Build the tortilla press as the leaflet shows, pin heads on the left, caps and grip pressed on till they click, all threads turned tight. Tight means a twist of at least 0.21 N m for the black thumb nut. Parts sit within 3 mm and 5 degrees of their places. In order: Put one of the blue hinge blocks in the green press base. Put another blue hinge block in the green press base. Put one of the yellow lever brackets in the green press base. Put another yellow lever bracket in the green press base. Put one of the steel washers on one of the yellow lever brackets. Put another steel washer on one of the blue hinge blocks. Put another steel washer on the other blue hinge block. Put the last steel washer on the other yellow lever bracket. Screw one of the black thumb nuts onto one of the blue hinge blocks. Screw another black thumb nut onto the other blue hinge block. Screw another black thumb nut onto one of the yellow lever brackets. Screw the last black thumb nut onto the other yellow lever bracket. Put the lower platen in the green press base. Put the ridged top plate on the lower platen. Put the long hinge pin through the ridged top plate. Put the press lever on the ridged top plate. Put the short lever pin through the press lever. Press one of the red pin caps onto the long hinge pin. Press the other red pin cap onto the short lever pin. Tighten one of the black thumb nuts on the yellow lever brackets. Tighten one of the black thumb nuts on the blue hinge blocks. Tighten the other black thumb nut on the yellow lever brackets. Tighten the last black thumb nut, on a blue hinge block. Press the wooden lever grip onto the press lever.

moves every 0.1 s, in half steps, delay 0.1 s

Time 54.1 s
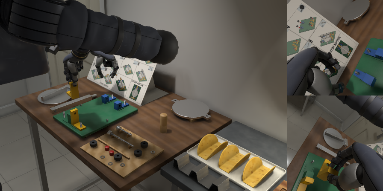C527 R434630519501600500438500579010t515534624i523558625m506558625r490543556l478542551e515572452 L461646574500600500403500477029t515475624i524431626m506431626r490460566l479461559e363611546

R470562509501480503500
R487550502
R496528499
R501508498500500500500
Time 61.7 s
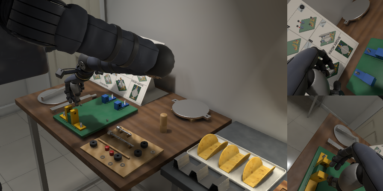C527 R437648515498600500437499578019t515530624i523563625m507564625r490540562l479540557e512581448 L461646574500600500403500477016t517476606i517432608m506457574r490460566l479461559e363611546

R560498465501518498500r500500502l500500502e529496436 L499500496t500497500
R560500465498518499500 L500500479
R559500467498516499500r500501501 L505500458500502500500t500499499i500503499r500500499
R560502465500516500500r500501501 L508502435500506500500t501498500i500501500r499500500
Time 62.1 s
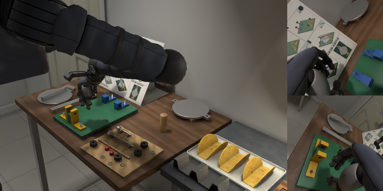C527 R450648508499600500448499585019t515530624i523563625m507564625r490539565l478539559e519580434 L461646571500600500403500477014t517474606i517433608m506457574r490460566l479461559e363611545

R558504464500516500500r500501501 L510502423500508500500t500499500i500502500r500500499
R560504465500516500500 L510502417500510500500i500499500r500500501
R559504467501516498500 L510502417500512500500i500499500
R559506467499516497500 L510504417500514500500
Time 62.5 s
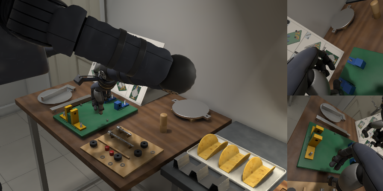C527 R463648500499600501459499591019t515530624i523563625m507564625r490540566l478539559e522578420 L464646554500600500401500483013t517473606i517434608m506457574r490460566l479461559e363614540

R559508467498516499500 L510506419500514500500
R560508465500516500500 L510506417500514500500
R560508465500516500500 L510506417500514500500
R560508465500516500500e503478451 L510504417498514499500
